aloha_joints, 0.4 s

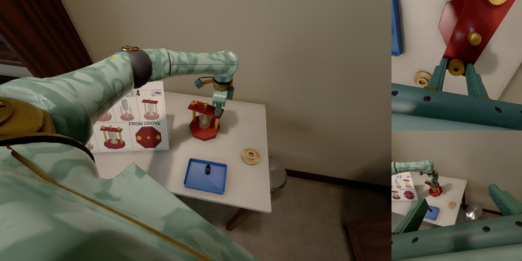R joints 86 67 -30 129 -106 92 -10, 375 -202 1448, 62 60 -50, 74 -67 11, 110. L joints 72 33 -85 62 105 -91 -9, 550 267 960, -1 -1 -100, 92 40 -1, 34. Torso joints 459. Base. Head 37 53. Camera 91 44 1488, 48 36 -80, 60 -80 0
[1.253, 0.569, -1.485, 1.088, 1.832, -1.592, -0.154, 0.31, 1.504, 1.163, -0.520, 2.259, -1.857, 1.605, -0.180, 1.00, 0.459, 0.000, 0.000, 0.000, 0.637, 0.929]

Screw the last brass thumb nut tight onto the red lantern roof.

[1.303, 0.564, -1.583, 1.081, 1.882, -1.548, 0.724, 0.31, 1.505, 1.162, -0.520, 2.259, -1.857, 1.607, -0.180, 1.00, 0.459, 0.000, 0.000, 0.000, 0.637, 0.929]
